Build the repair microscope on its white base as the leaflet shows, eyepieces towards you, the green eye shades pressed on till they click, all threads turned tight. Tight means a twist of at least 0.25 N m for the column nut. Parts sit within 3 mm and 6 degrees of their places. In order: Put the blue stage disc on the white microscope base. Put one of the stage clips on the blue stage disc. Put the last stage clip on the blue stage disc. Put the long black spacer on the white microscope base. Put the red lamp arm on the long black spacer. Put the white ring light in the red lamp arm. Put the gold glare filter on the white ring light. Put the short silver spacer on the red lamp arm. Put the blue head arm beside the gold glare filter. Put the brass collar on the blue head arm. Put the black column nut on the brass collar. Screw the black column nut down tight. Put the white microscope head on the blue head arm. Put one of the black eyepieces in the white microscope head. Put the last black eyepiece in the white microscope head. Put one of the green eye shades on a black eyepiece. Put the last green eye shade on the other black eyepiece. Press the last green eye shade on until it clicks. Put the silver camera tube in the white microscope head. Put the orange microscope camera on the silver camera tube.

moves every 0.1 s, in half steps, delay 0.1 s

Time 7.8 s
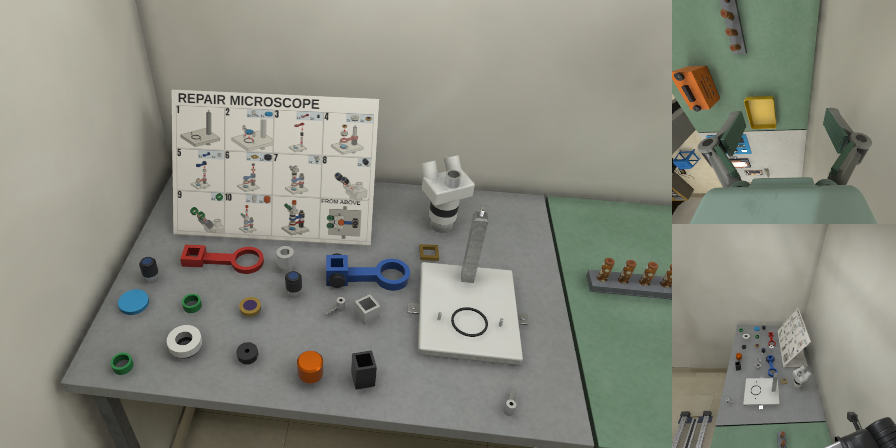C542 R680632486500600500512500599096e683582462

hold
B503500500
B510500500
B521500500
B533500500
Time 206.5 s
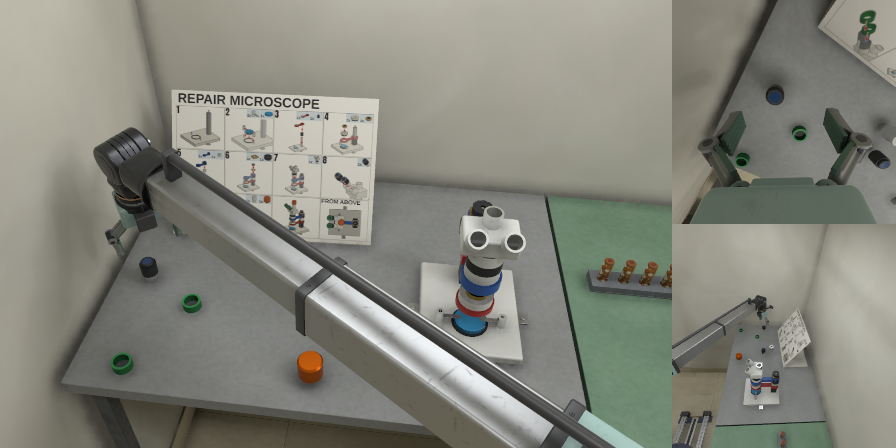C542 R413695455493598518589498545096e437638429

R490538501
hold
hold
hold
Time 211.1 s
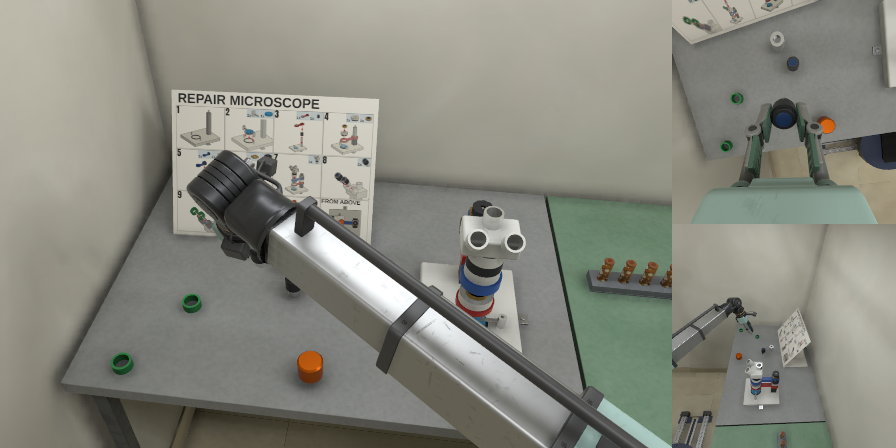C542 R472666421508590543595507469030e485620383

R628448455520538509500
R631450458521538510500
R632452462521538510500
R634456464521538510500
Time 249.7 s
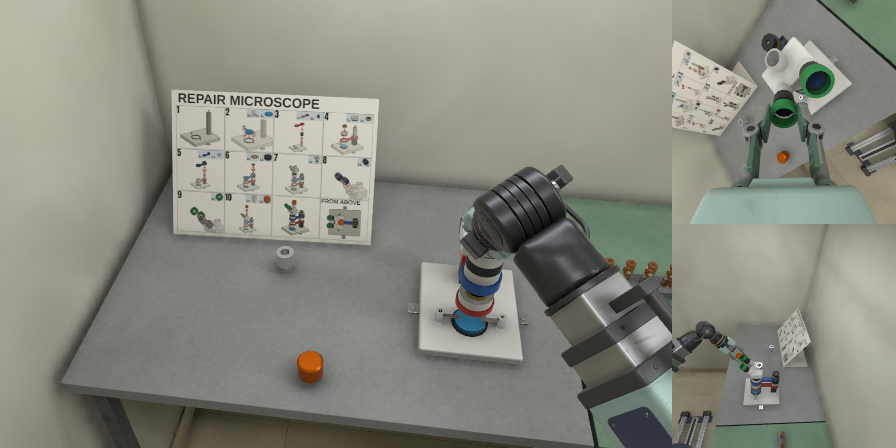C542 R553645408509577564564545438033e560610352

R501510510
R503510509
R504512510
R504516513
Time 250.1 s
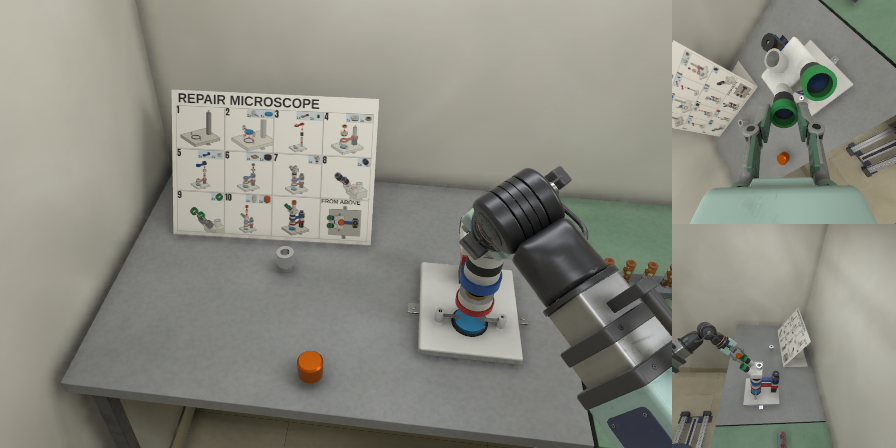C542 R553645409508576564564545438033e561611353

R504520516
hold
R502520517
R502518514
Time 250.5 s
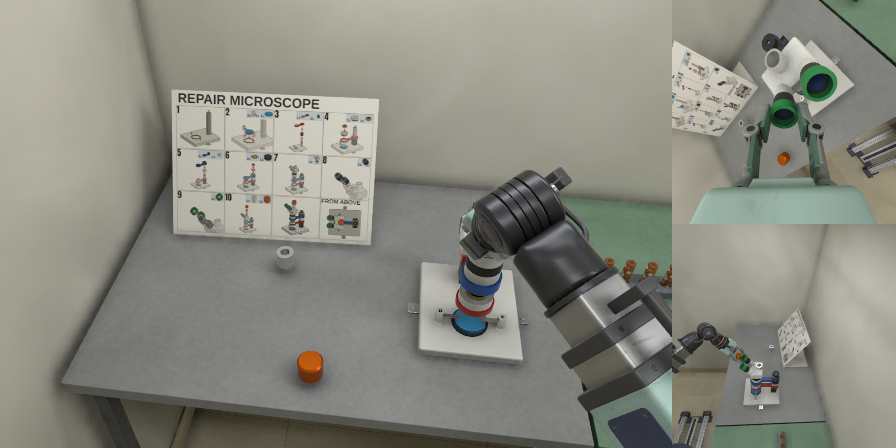C542 R553646409508576564564546438034e561611353

R503512511
R503508506
R501504504
R500500500
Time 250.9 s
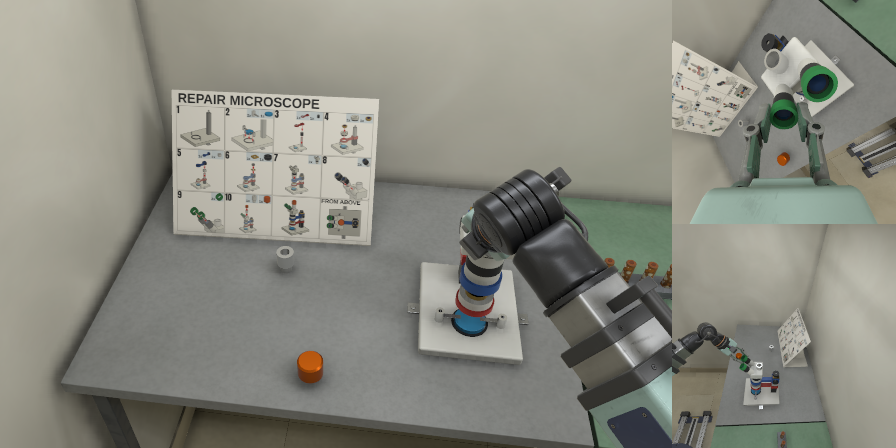C542 R553646409508576564564545438033e561611353

R500498500
hold
hold
hold
hold
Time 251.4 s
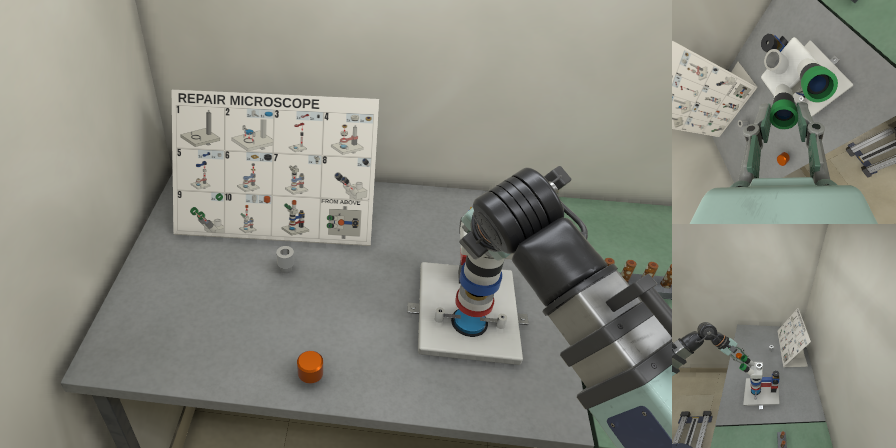C542 R553646409509577564564545438033e561611353

R499500499500500500511
hold
hold
hold
hold
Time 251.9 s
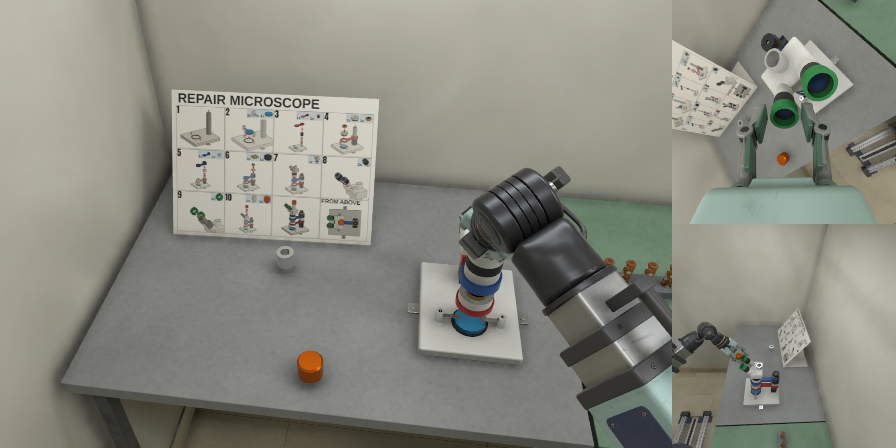C542 R553646409509577564564545438044e560611353

hold
R500490492503502500500
R502480484506504497500
R506472483512508489500
R509472489519512482500
R507482496516512485500
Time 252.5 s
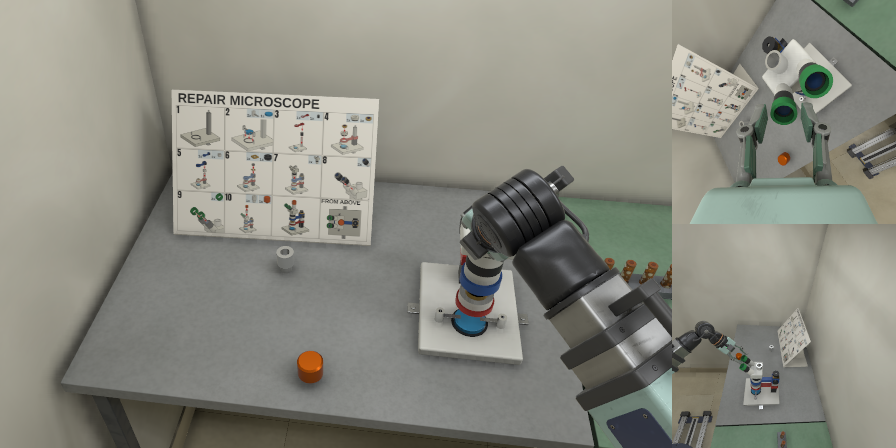C542 R553643407511575566563546438044e560610351

R504490499510508490500
hold
hold
hold
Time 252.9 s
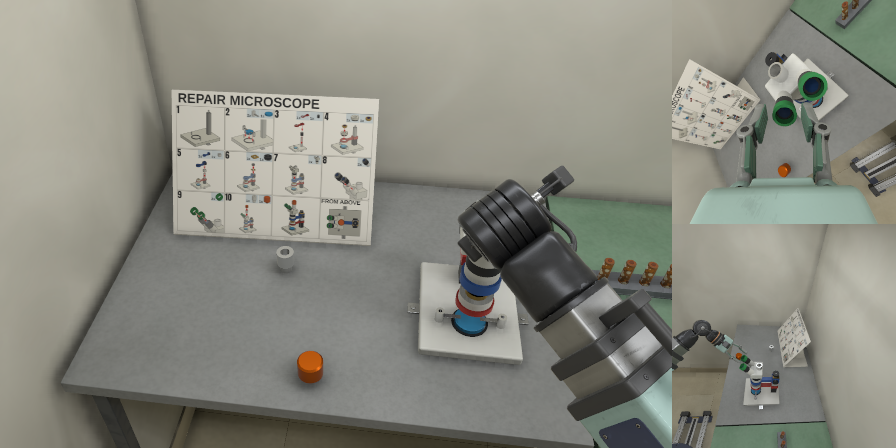C542 R554641407519569570563546438044e557611348

R501500499500500500475
hold
hold
hold
hold
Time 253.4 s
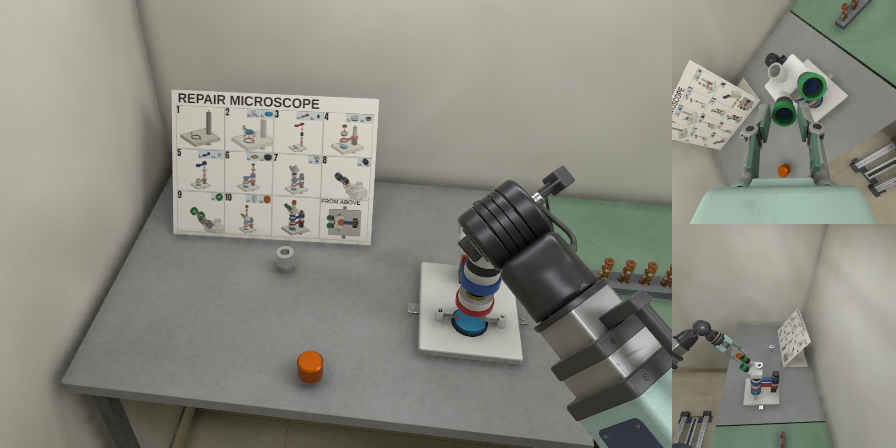C542 R554641406520569570563546438019e557611348

hold
R499502501
R500504503
R500508506
R503510509
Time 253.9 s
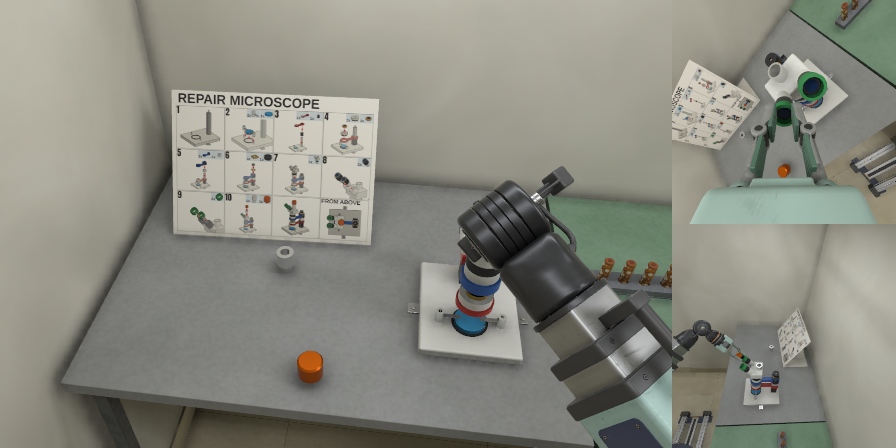C542 R554641407520569570563546438019e557611348

R501510510
R503512511
R502516514
R504518516
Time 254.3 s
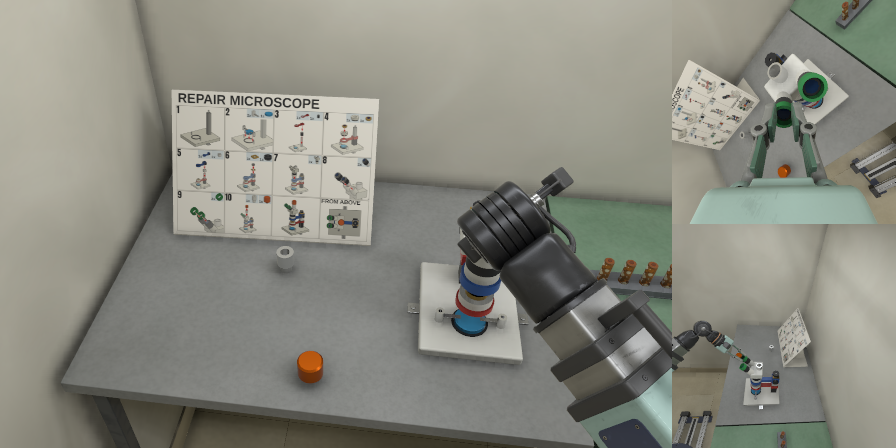C542 R554642407519569570563546438019e557611349

R504520518
R502522520
R502522520
hold
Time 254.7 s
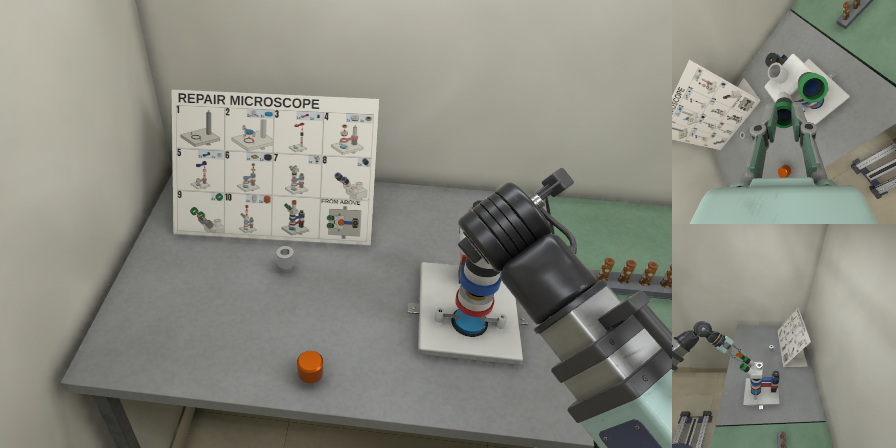C542 R554642407519568570563546438020e557612349

hold
R502516514
R503512509
R501508504
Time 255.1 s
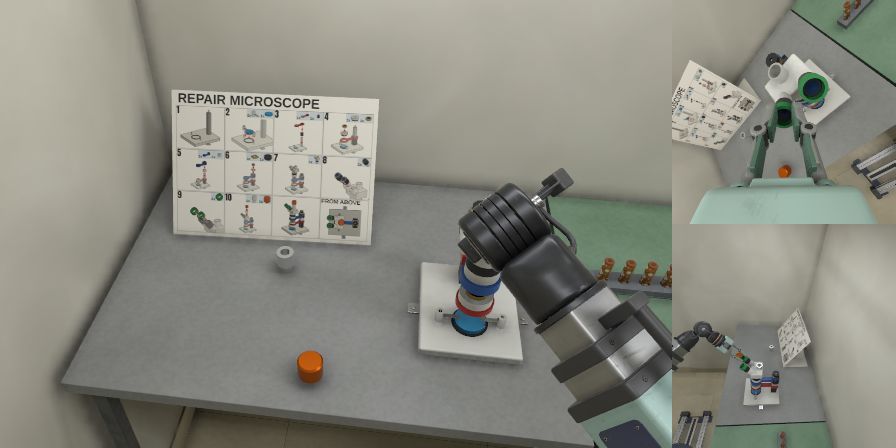C542 R554642408519568571563546438020e557612349

R500504503
hold
hold
hold
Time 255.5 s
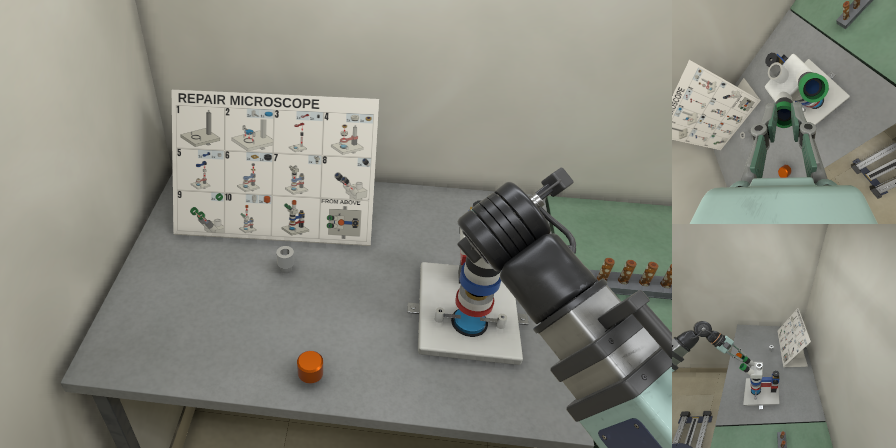C542 R554642407519569570563546438019e557612349

R500500500499500499510
R500496497
R500494494
R499492493
hold
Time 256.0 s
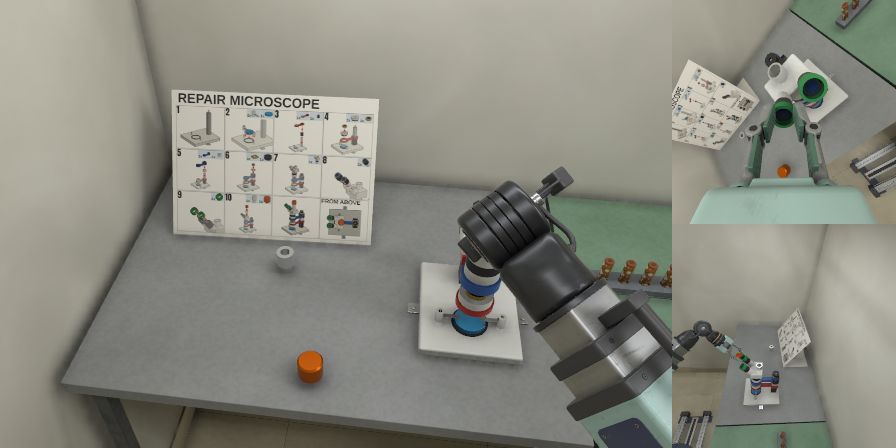C542 R554641407519569570564545438028e557611348

hold
hold
hold
hold
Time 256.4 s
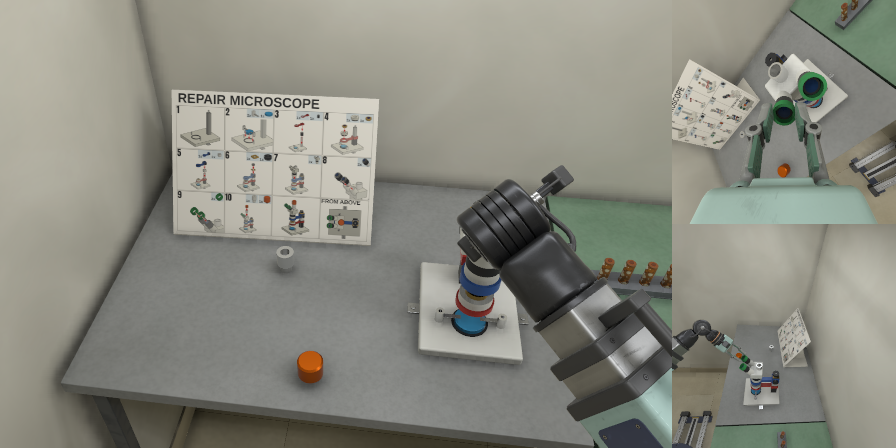C542 R554641406520569570564545438029e557610348

R496486484497498500523
R490474466496496498500
R474476447492494497500
R459490442489492494500
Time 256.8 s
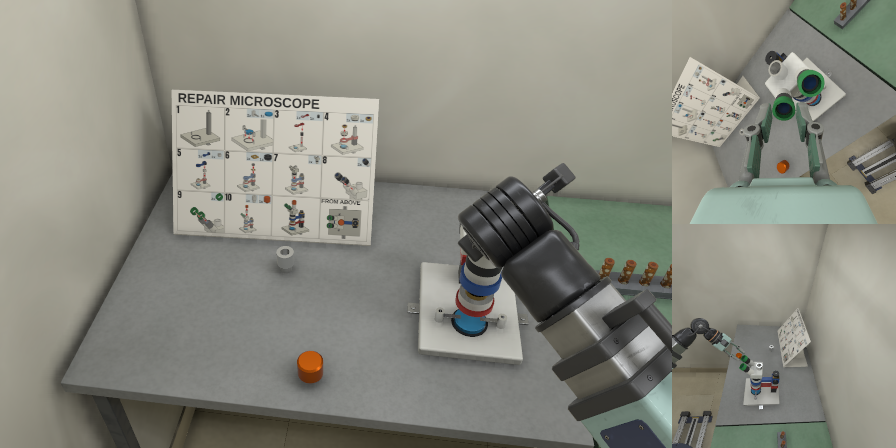C542 R553638403519570569565544438040e556609347

R446512458486492494500
R440530480486490494500
R428546514482488495500
R418560542478484494500
